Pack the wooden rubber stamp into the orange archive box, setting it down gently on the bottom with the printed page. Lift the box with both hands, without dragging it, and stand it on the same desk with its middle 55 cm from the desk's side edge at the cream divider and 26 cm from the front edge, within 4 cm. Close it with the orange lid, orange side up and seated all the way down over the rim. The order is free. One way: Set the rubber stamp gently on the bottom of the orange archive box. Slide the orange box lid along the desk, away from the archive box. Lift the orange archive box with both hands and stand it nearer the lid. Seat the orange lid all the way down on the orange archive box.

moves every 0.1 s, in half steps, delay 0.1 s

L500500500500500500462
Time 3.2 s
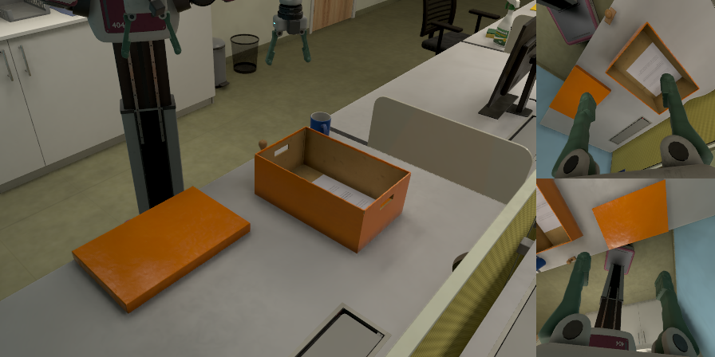C535 R437597508500600500403500476100e393560544 L518625573500600500597500524100e524582634

L498510500500502500500
L496526501498504500500
L494546501498508498500
L492564501496512499500
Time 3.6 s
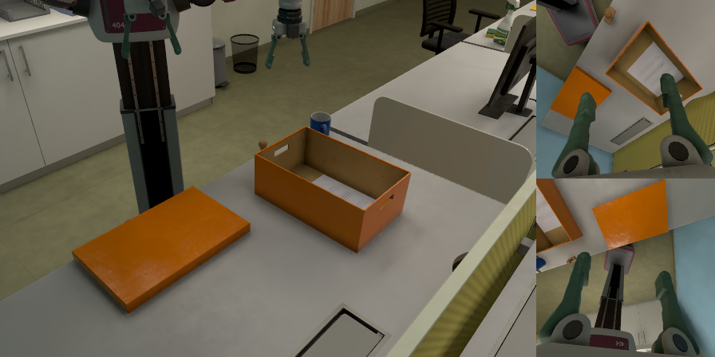C535 R437597508500600500403500476100e393560545 L518631574500600499598500521097e524585635

L491582504492512499500
L487592508490512500500
L482594513488512500500
L481594520484508499500
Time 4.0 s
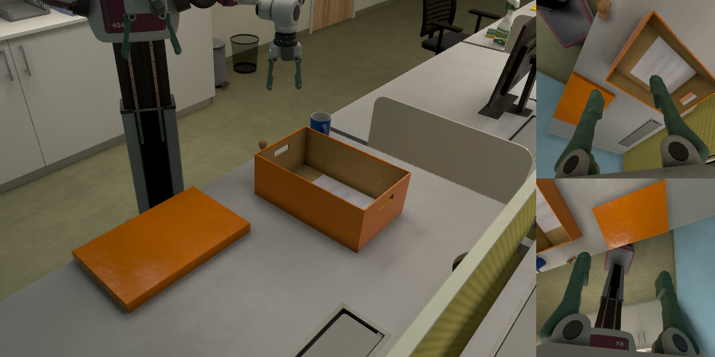C535 R437597508500600500403500476100e393560545 L515651575499600492599501511063e523599641

L480594524480504500500
L479590530478500500500
L480586534476494500500
L479582538472488503500
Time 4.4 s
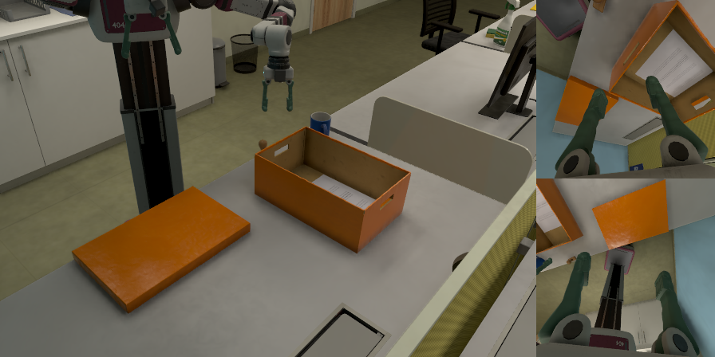C535 R437597508500600500403500476100e393560545 L511671582499597476599504511062e514615657

L479576542472482503500
L482566546474478501500
L484560546475476498500
L485556550479472498500
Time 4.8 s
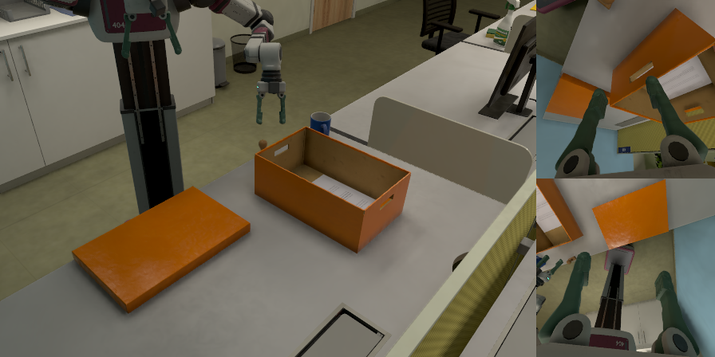C535 R437596508500600500403500476100e393560545 L507687591503590457596509525062e493629675

L483554554483470495500
L480554560486470490500
L479550563490472488500
L479544563494476487500
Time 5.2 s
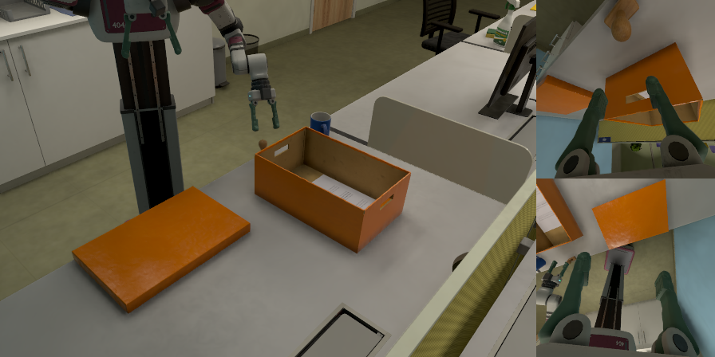C535 R437597508500600500403500476100e393560545 L503698604519584449589507545062e464636684

L481534554499482486500
L485524541502490487500
L492514524501494494500
L497506509
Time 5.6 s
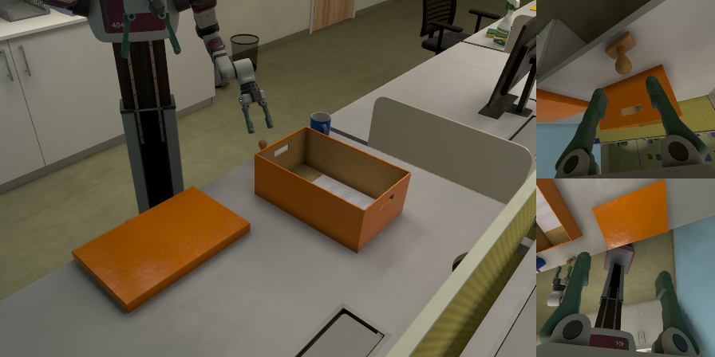C535 R437596508500600500403500476100e393560545 L500704614530582451585500553062e447637685

hold
hold
L500502498
L501510496
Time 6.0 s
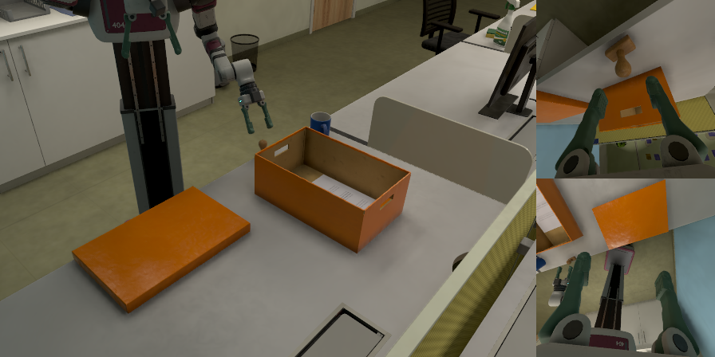C535 R437597508500600500403500476100e393560545 L500704614530582451585500553062e447637685

L505522493
L508538490
L510550488
L510548488
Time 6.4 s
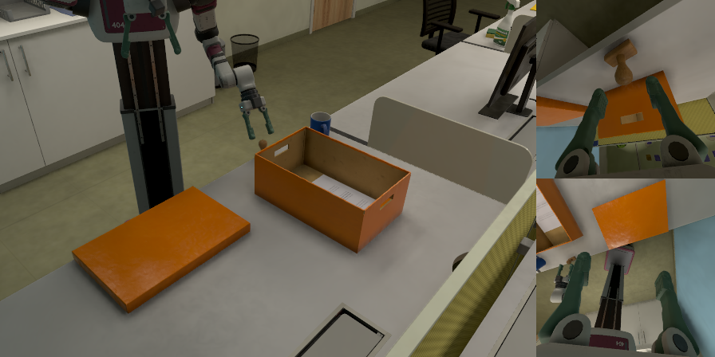C535 R437596508500600500403500476100e393560545 L501712612530582451585500553062e449641681

L508540490
L505530493
L503522495
L501512496
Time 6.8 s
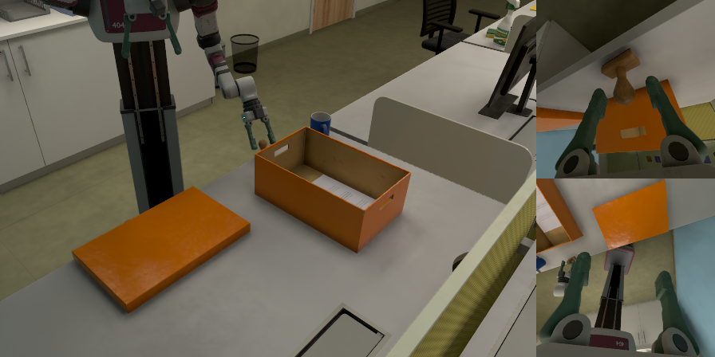C535 R437597508500600500403500476100e393560545 L503719610530582451585501553062e451645677

hold
hold
L500498500502500500460
L500498502500500500460
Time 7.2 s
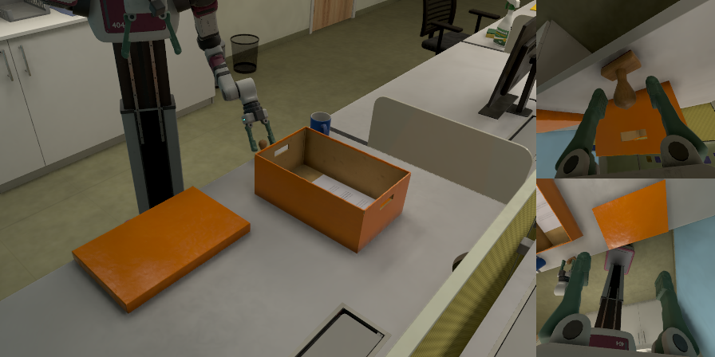C535 R437597508500600500403500476100e393560545 L503720610530582452585500553062e451645676

L500500500500500500460
hold
hold
L498500500500500500460
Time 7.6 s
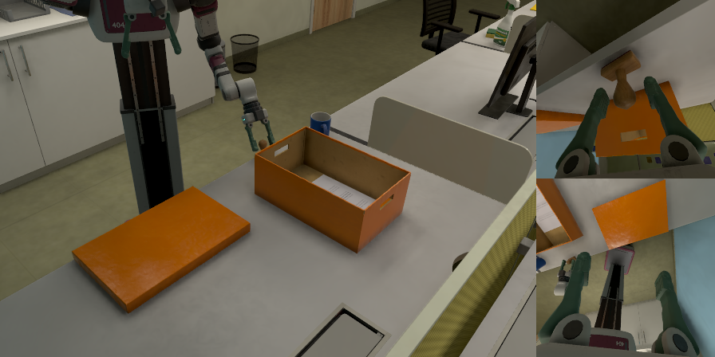C535 R437596508500600500403500476100e393560545 L503720610530582452585500553049e451645676

L498498500500500500460
L500498500500500500460
hold
hold
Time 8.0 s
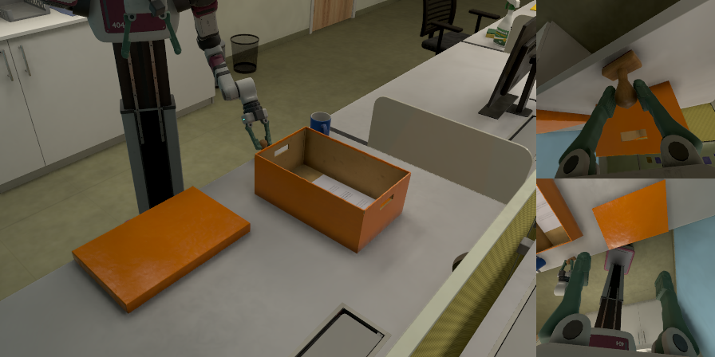C535 R437596508500600500403500476100e393560545 L503720610530582452585500553025e450645677

hold
hold
hold
hold
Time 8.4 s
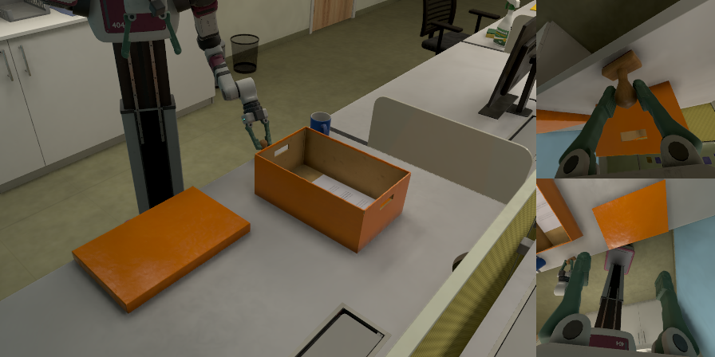C535 R437597508500600500403500476100e393560545 L503720610530582452585500553025e451645677

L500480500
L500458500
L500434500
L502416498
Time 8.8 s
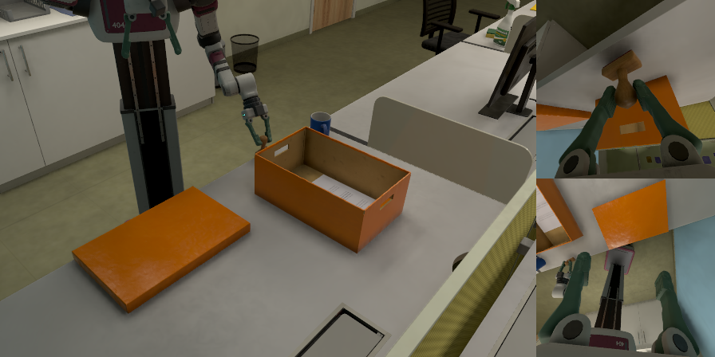C535 R437597508500600500403500476100e393560545 L503711610530582452585500553025e451642680

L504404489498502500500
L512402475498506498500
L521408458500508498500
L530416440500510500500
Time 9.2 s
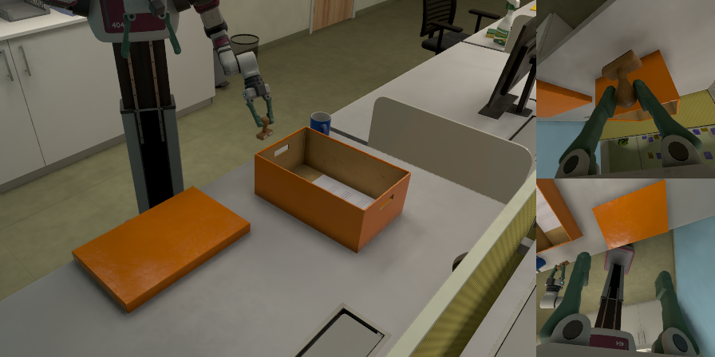C535 R437596508500600500403500476100e393560545 L506688603528582450587500550012e462636686

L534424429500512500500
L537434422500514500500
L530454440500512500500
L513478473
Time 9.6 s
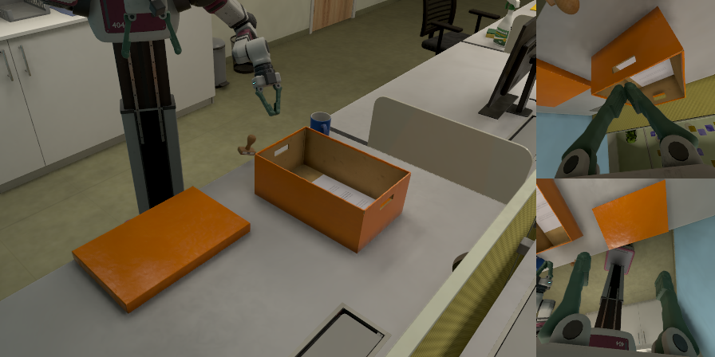C535 R437597508500600500403500476100e393560545 L512676589524582448591500542000e489629679

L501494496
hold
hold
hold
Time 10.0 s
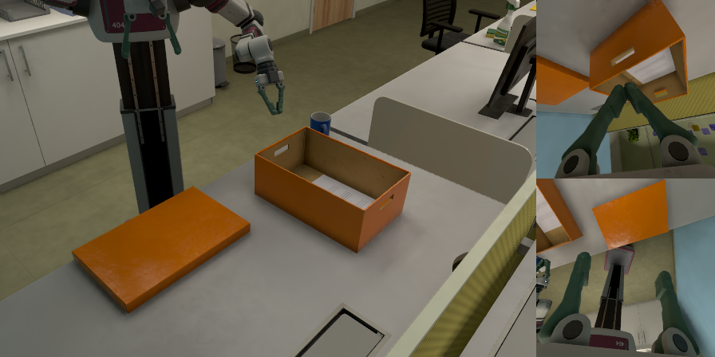C535 R437596508500600500403500476100e393560545 L512675589524582448591500542000e490628678

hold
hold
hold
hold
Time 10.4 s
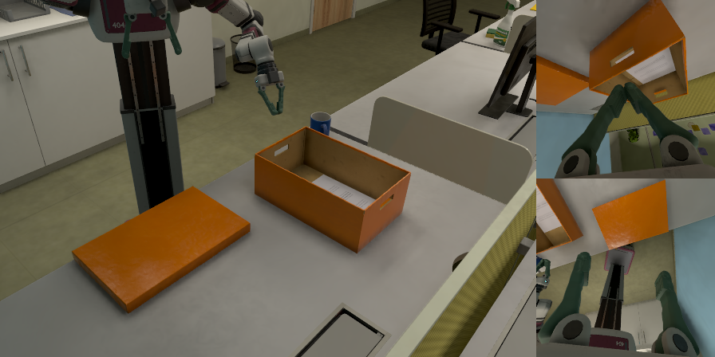C535 R437597508500600500403500476100e393560545 L513675589524582448591500542000e490628678

hold
hold
L496506503501496506500
L491514506500490510540
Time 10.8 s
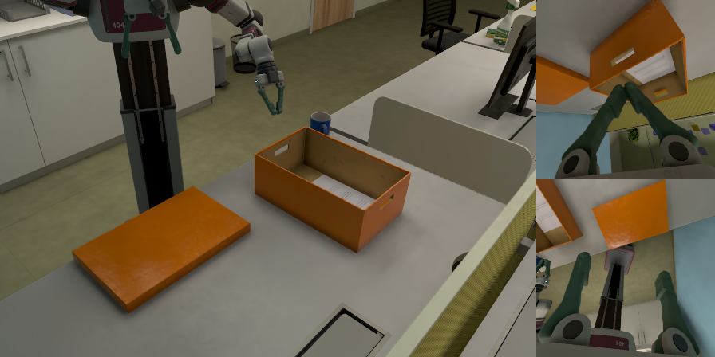C535 R437596508500600500403500476100e393560545 L512676589523583449590501543000e490628678

L485522509499486516540
L478526512500482520540
L472530515502478522540
L470532516500476524540
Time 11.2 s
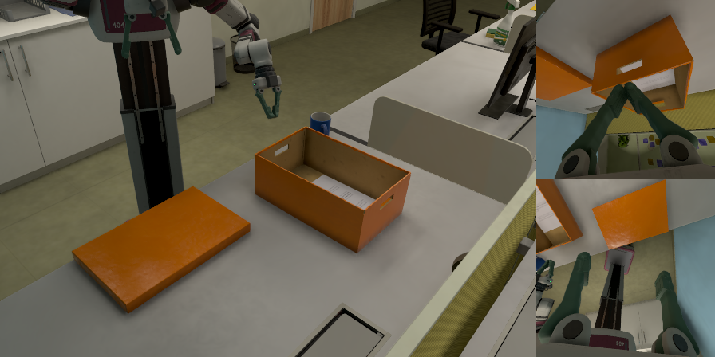C535 R437597508500600500403500476100e393560545 L508682592518585451583514555002e484633678

L468534516501476526540
L466534516503476528540
L466534514503478528540
L466534514505478526540
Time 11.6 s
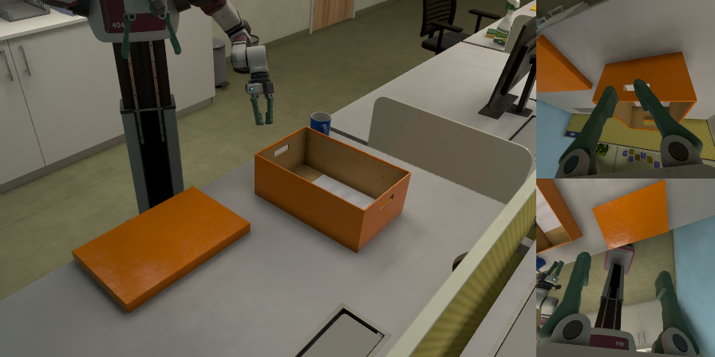C535 R437597508500600500403500476100e393560545 L501689595509589455567528569036e477637679

L462534515505476526540
L460532513505476528540
L460532513505478528534
L460532513507478525500
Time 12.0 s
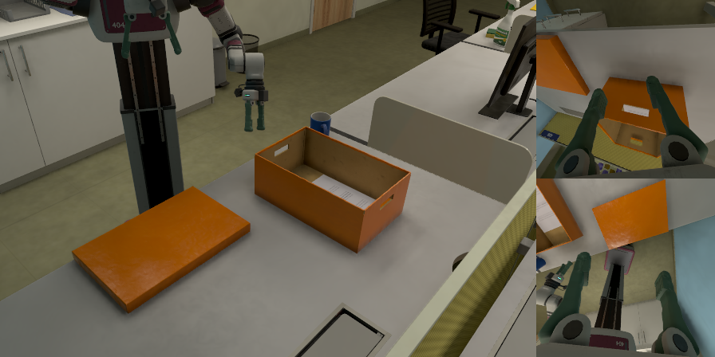C535 R437596508500600500403500476100e393560545 L492697598498591459547537580072e469641678

L455532512507478525500
L455532510507478527500
L453530511509478527500
L453528511509480527500
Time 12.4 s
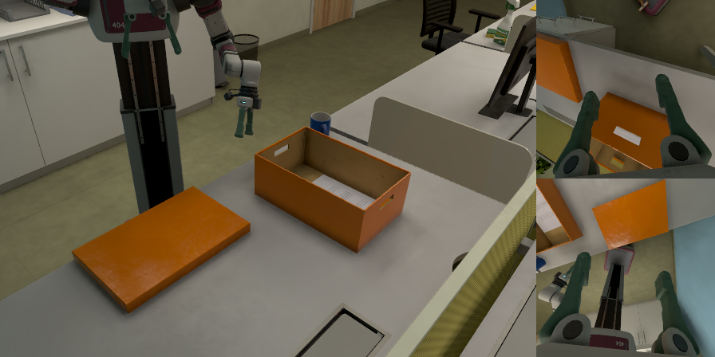C535 R437596508500600500403500476100e393560545 L482704601487592463524539589088e461645676

L451530511509480527500
L449528509511480526500
L448526507511480526500
L448526507511480526500
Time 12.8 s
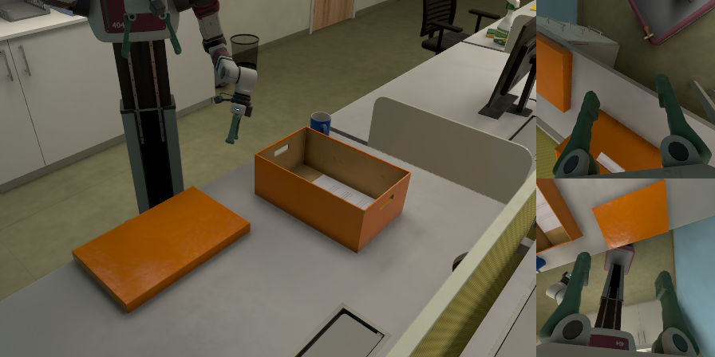C535 R437596508500600500403500476100e393560545 L471710603474591467502535594088e454648673

L444526506511480528500
L444524506513480528500
L444522504513482526500
L442520504513482526500
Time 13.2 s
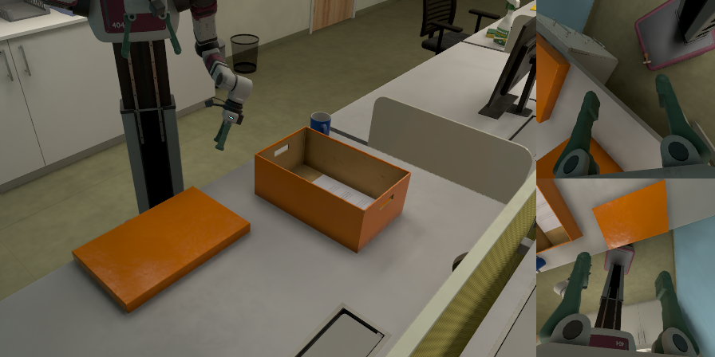C535 R437596508500600500403500476100e393560545 L459716604460587470481525595088e447650670

L440520505515482528500
L442518502515482526500
L445516500513484524500
L449512499512486522500
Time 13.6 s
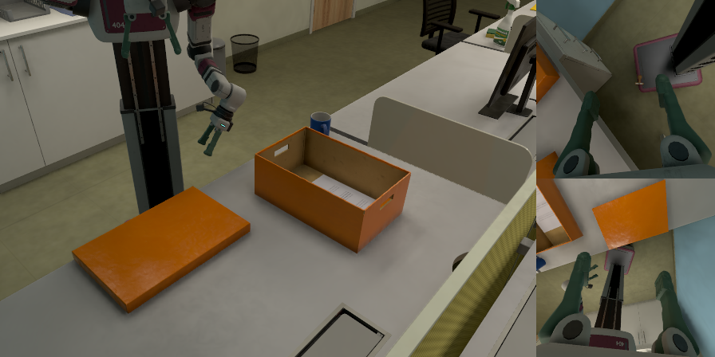C535 R437597508500600500403500476100e393560545 L444720605446580473464507593088e441651666

L460510501509490519500
L470506501506494513500
L484502501505496507500
hold
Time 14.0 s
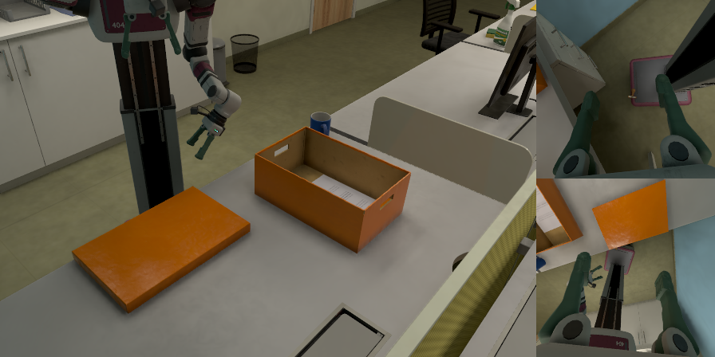C535 R437597508500600500403500476100e393560545 L439721605441577474459499591088e438652664

L500500500
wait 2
R500504500 L500504500
R500508500e500510500 L500510500e502510500
R500516500e500512502 L500516500e500518502
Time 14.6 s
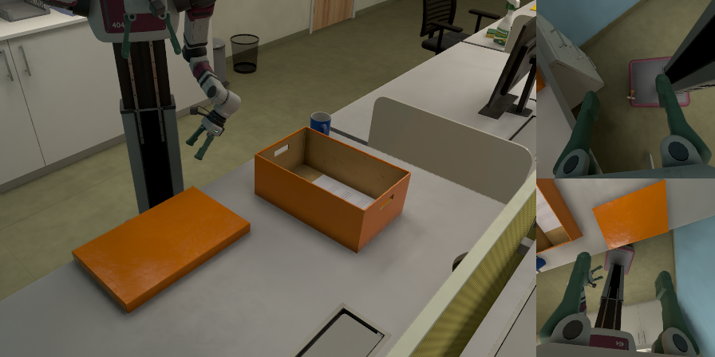C535 R437597508500600500403500476100e393561544 L439722605441577474459499591088e438652663

R500522500e500520502 L500520500e500524502
R500526500e500528500 L500526500e500528502
R500534500e500534500 L500534500e500534500
R498540500e499546496 L500540500e502540500
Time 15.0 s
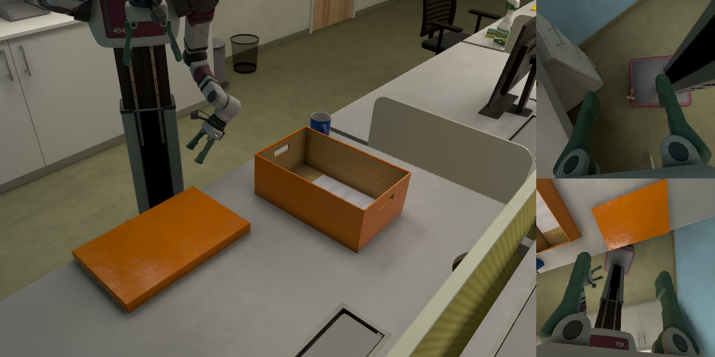C535 R437603508500600500403500476100e393567544 L439727605441577474459499591088e438659663

R498546500e499556492 L500544500e502542500
R500550500e499558492 L500550500e504544497
R500548500e499550496 L500548500e502542498
R500544500e500544500 L500544500e500542500
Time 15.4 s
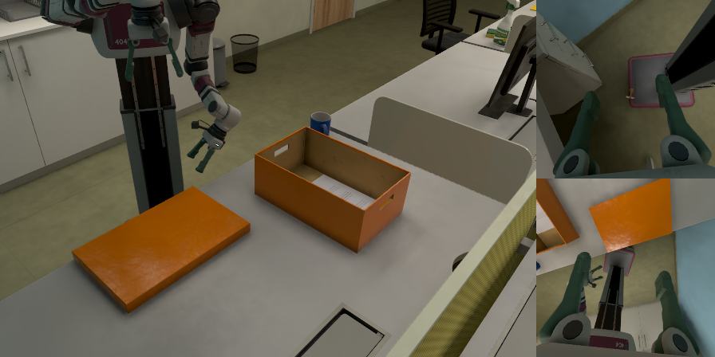C535 R437613508500600500403500476100e392579543 L439738605441577474459499591088e439668663

R500542502e500542500 L500542500e500542500
R498540502e500542500 L500540500e500542500
R498544500e500544500 L500542500e500542500
R500544500e500544500 L500544500e500542500
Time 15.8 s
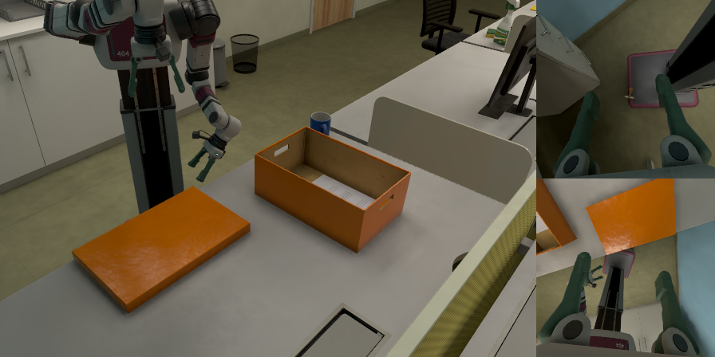C535 R437623508500600500403500476100e392589543 L439747605441577474459500591088e439678663

R500544500e500542500 L500544500e500542500
R500542500e500542500 L500544500e500542500
R498540500e500540500 L500540500e500540500
R498542502e500542500 L500540500e500542500
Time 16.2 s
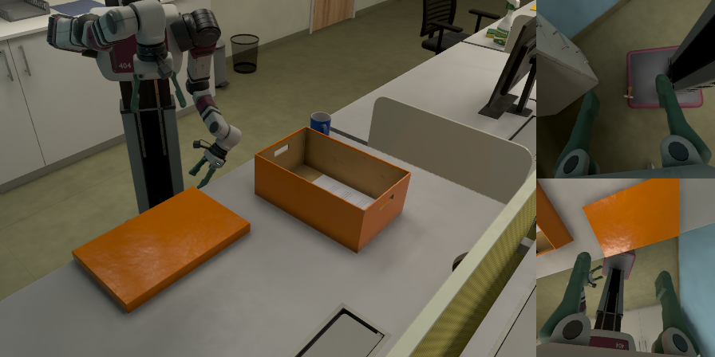C535 R437632508500600500403500476100e392598543 L439757605441577474459499591088e439687663

R500540502e500540500 L500540500e500542500
R500542500e500542500 L500542500e500542500
R500542500e500542500 L500542500e500542500
R498544500e500542500 L500542500e500542500
